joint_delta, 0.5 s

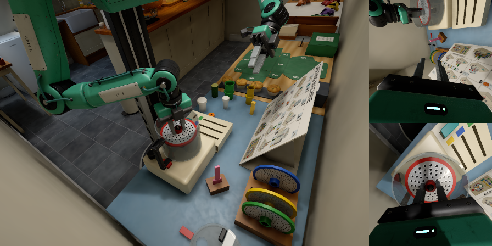R joints 8 19 -45 110 19 -101 59, 381 -94 189, 0 0 -100, 17 98 0, 28. L joints 4 63 -38 117 99 -30 10, 439 210 322, 31 -79 -52, 14 58 -80, 30. Torso joints 944. Base. Camera 778 -278 628, -64 34 -69, 58 81 -13

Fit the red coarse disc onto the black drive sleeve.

R501498499497500498500516 B500500500
